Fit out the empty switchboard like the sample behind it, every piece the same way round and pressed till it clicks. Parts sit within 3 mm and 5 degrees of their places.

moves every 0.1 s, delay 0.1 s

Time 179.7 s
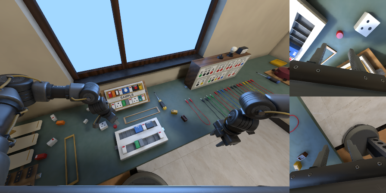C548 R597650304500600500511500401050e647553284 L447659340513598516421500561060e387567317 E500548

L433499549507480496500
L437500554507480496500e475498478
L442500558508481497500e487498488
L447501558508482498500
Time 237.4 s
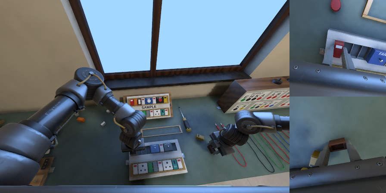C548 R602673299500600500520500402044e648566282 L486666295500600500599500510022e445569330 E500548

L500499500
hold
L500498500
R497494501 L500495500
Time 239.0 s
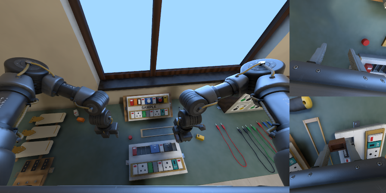C548 R544654309500600500515500401044e600558325 L448659315500600500600500501060e401557325 E500548

R426499481e413501514 L436500534500506500500
R429499477500502501500e411491506 L436499535500506500500e452498466
R433500476e417491499 L436499534501505500500
R442503477 L435500534501505500500
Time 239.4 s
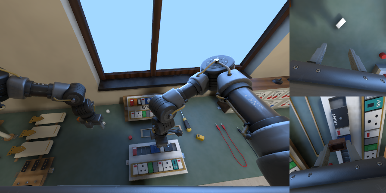C548 R516653302500600500512500401044e566558331 L423658328500600500600500493060e378554312 E500548

R454506481500501500500 L436500534501505501500
R472508488 L438500534500506501500
R486507494e486506497 L441502533500505501500e488506487
L449508528500504500500
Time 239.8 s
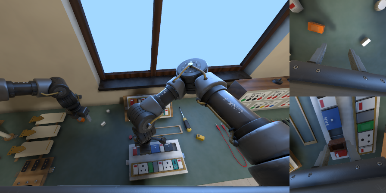C548 R500656296500600500511500401044e544560328 L399659341500600500599500486060e368553303 E500548

L460515521501503500500
L475516514501503501500
R500500500 L486512507
L496506503
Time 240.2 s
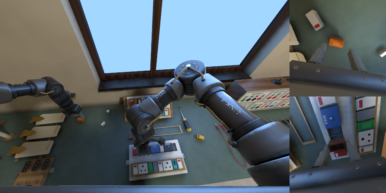C548 R499657295500600500511500401044e542561328 L384664349500600500598500482060e367558301 E500548

hold
L501500500
hold
hold
hold
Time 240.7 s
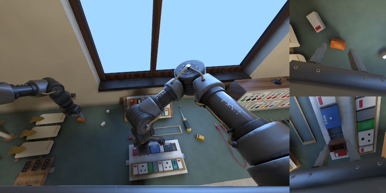C548 R499657295500600500511500401044e542561328 L383665349500600500598500482060e367559302 E500548

hold
L500499501
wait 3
R501508500500500500490 L501506499
R501515501 L501513499500499499500
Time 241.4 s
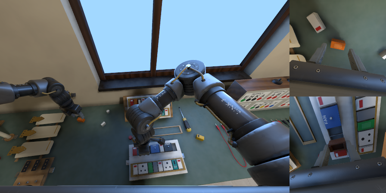C548 R499657295500600500511500401044e542561328 L383665349500600500598500482060e368559302 E500548

R501518501 L500518499
R500515501 L500518499
R500513500 L500514499
R500513499 L501508499500500501479
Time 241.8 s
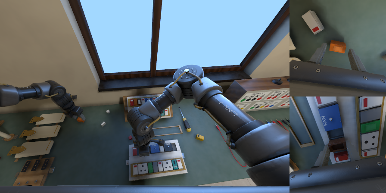C548 R499663296500600500511500401044e543567327 L383672349501600500599499483060e369564303 E500548

R500513500 L500503500
R500513500
R500511500 L500501500
R501512500
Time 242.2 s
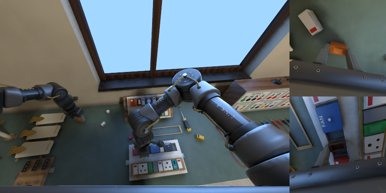C548 R499667296500600500511500401044e542569327 L383673349500600500599500483043e369564304 E500548

hold
hold
R501506500
R501501500500500500510
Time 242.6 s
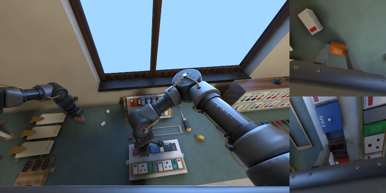C548 R499667296500600500511500401044e542570327 L383673349500600500599500483043e369565304 E500548

R501500500500500500507
hold
hold
R500498500 L500500500
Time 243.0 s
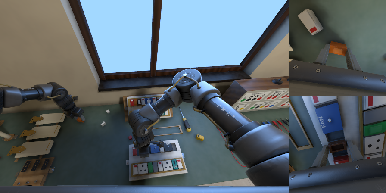C548 R499667296500600500511500401051e542570327 L383673349500600500599500483043e369564303 E500548

R500494500 L500495500
R500489500 L502487499500501500500
R503483501500499500500 L509474496500503500500
R508480501500497500510 L519465491500506499500
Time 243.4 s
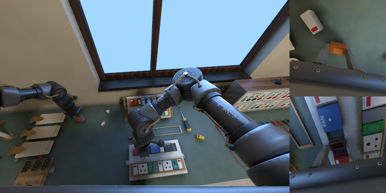C548 R499664296500600500511500401051e543568327 L384670349500600500598500482043e369563303 E500548

R521485504500493500500 L535464483500512500500
R535492508500489500500e533488508 L551471475499517500500
R553499513499484500500e553491509 L564483469499521500500e510489510
R566500516499479500500e568490507 L570493466499523500500e518494519
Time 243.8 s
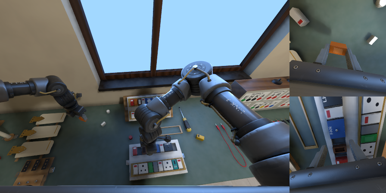C548 R509659298500600500522500402061e550563330 L399658342500600500594500466043e367555301 E500548

R574501517500477500500e580492502 L574499464500525500500e526499526
R576500518500476500500e585492494 L575500463500525500500e534503532
R576500517500476500500e588492486 L574500463499524499500e543506533
R576500518500475500500e589491477 L574500463499525500500e554508537
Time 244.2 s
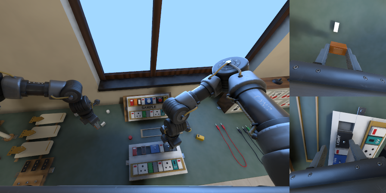C548 R536659305500600500550500414061e578559330 L426656328500600501578501437043e376554310 E500548

R576500518500475500500 L573500464500525500500e563507537
R576501518500475500500e588498458 L574500464500525500500
R575501517500476500500e582501451 L573500463499524500500
R572503516500477500500 L573500464499524500500
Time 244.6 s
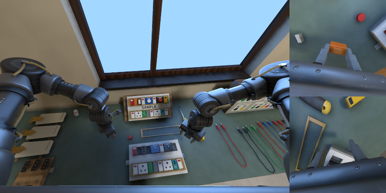C548 R569659312500600500578500437061e620557313 L458656312500600500550500413043e407557327 E500548

R562509514501480500500 L572500464500524499500
R549515511501484500500e535513464 L569500466500523499500
R530515507500489500500e519515478 L558500471500520499500
R516512504500494499500 L546500477500516500500
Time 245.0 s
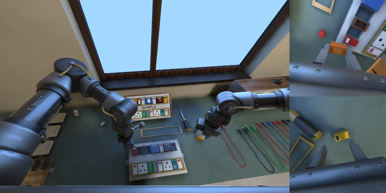C548 R588663317500600500589500455061e634558301 L482657301500600500524500403043e433561331 E500548

R505506502 L529500485500510500500
L515500492500505499500
L504500497500502499500
hold
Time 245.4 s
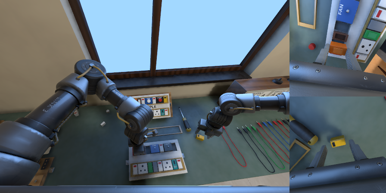C548 R591665317500600500591500458061e637561299 L493656295500600500512500401043e450562330 E500548

hold
hold
R500506499500499500500 L500507500500500502490
R500511498 L499514499
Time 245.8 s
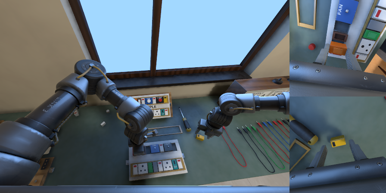C548 R590665317500600500591500458061e637561299 L493656295500600500511500401043e450562330 E500548

R501517498500499500500 L499517499499500502500
R501517499 L500515500
R500513499 L500514500
R500506500500500500479 L500513500
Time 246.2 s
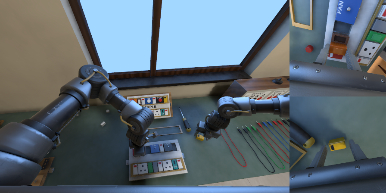C548 R591671317500600500591500459061e636564299 L492663295498600499511500401043e451566329 E500548

R499503500 L500513500
L500513500
L500510500
L501511500
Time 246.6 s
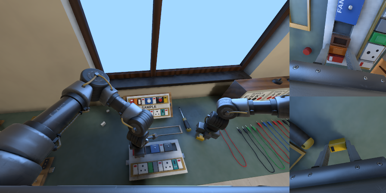C548 R591673317500600500591500459043e636566299 L493666295499600500511500401043e451570329 E500548

R501501501 L501512500
R501501501500500500496
hold
L501512500500500500500
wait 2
L501506501
L501501501500500500510
L501500500500500500507
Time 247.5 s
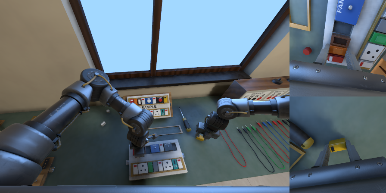C548 R591672317500600500591500459043e636566300 L493666296498600500511500401043e451570329 E500548

hold
L500499500
R499500500
R497495499500501500500 L499495500
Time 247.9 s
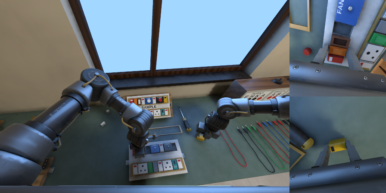C548 R591672317500600500591500459043e636565299 L493666295498600500511500401050e451570328 E500548

R492487498500504500500 L499490500
R479473494500513500500 L497483502500498500500
R466464488500522500500 L493480504500494501510
R451462483500530500500e472483529 L482486509500486501500e482484505
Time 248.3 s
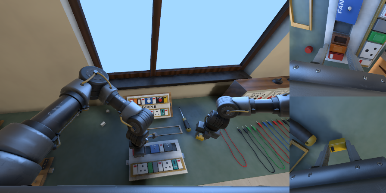C548 R585666315500600500586500449043e633562302 L492661295498600500513500401050e449565329 E500548

R442466480499536500500e458484539 L471493515500478501500e468489505
R437477479499540500500e443491546 L457499522499467501500e448495503
R434488478499542500500e431500546 L446500529499457501500e431496500
R438499479499539500500e427507540 L436501534499449501500e418494494
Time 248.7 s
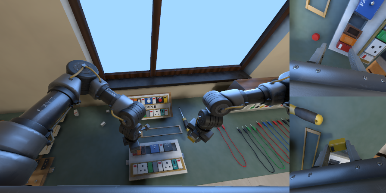C548 R567655309500600500558501419043e620558314 L482659301497600499538500408060e439562331 E500548

R447504481499534500500 L432500536499445501500
R463507486500525500500 L430500536499443501500
R479507492500515500500 L431500537498443501500
R492505497500507500500 L431500537498443501500
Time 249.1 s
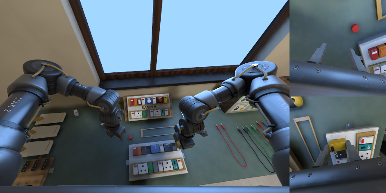C548 R547655301500600500517500401043e596561326 L457659314498600495590500456060e407560326 E500548

R498503499 L432500538498443501500e437495466
L431500538498444500500e445495465
L431500538499444500500e455497467
L431500537499444499500e462500469
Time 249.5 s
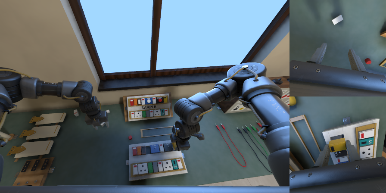C548 R544657301500600500511500401043e592562327 L427659331504600492592500540060e376558310 E500548

L432499538499443499500e471500474
L431501539499443499500
L431500540499443499500
L431500539500444499500
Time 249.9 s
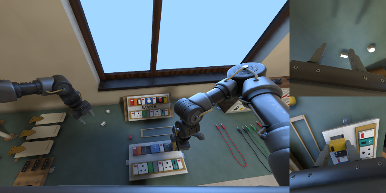C548 R544657301500600500511500401043e592563327 L404659344510599495547500588060e368559303 E500548

L432501539500445499500
L440506535501451499500
L451514529501459499500
L467517520501472500500
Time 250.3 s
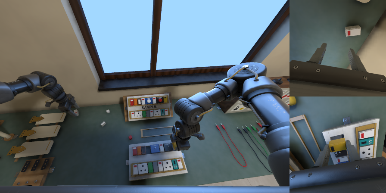C548 R544657301500600500511500401043e593562327 L377659358513599503475501597060e367563301 E500548

L481514512501484500500
L493509506501494500500
hold
L501501500500500501500
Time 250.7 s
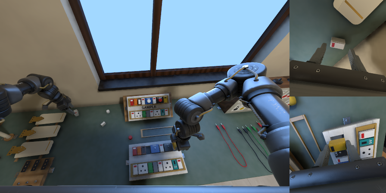C548 R544657301500600500511500401043e592562327 L367665364513599507449500586060e371568304 E500548

hold
hold
R501507500500500500490 L501506501500500500500
R502513501 L502512501
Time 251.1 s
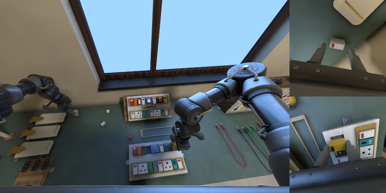C548 R544657301500600500511500401043e592563327 L367665364512599507449500586060e371569304 E500548

R502516500 L504517501500499500500
R501514501 L504517501
R500513500 L503512500
R500513500 L501507500500500500479
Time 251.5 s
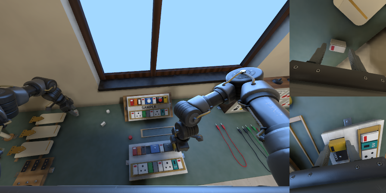C548 R545662301500600500511500401043e593567326 L368670364512599507448500586060e374572305 E500548

R500513499 L501503500
R500513500 L501502500
R500510500
R500511500
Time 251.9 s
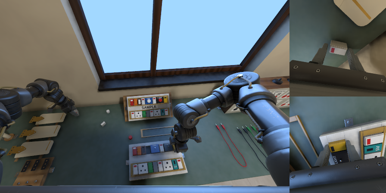C548 R545666301500600500511500401043e594571325 L369673364512599507449500586046e375574306 E500548

hold
L500501502
hold
hold
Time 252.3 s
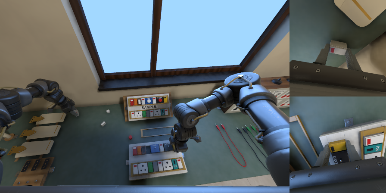C548 R545666301500600500511500401043e594571326 L369673365512599507448500586043e375574307 E500548

R500506500
R501501500500500500510
R501500500500500500507
hold
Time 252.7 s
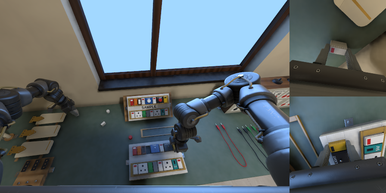C548 R545666301500600500511500401050e594571325 L369672364512599507449500586043e375574306 E500548

hold
R499498500 L500499500
R499493500 L500494500
R500486500 L502487499500501500500
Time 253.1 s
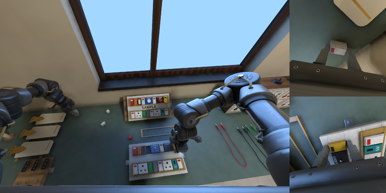C548 R545666301500600500511500401050e594571325 L369672364512599507449500586043e375574306 E500548

R503475501 L509474495500506500500
R509466502 L520466489500514500500e481470489
R522465506 L536464482500526500500e481468487
R537471510 L552471473499537499500
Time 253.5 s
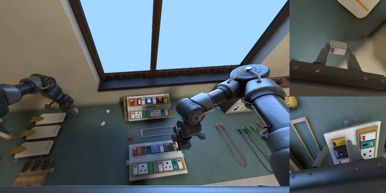C548 R547656301500600500511500401050e596564326 L374663362512599506459499591043e370567303 E500548

R554484515e565476471 L564483467499547500500
R563493519 L572492464500552500500
R560500517 L574499463500554500500
R549500514 L574500462499555499500
